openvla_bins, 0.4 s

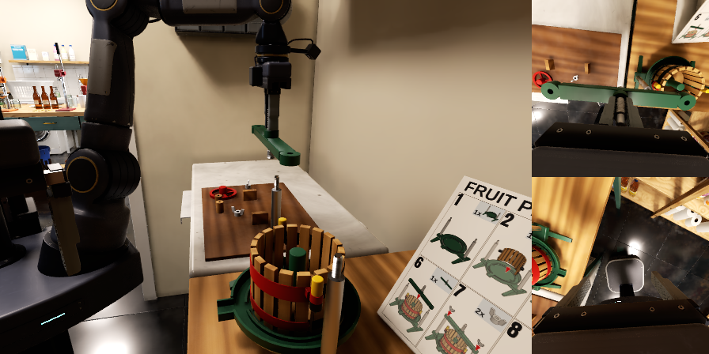R -220 84 230, -1 94 33, -76 20 -62, 110. L 12 -114 641, -1 94 33, 22 33 -92, 18. Base. Camera 436, 1 -94 -33

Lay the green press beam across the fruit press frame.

128 128 128 128 128 128 255 142 143 56 128 128 128 3 128 128 128
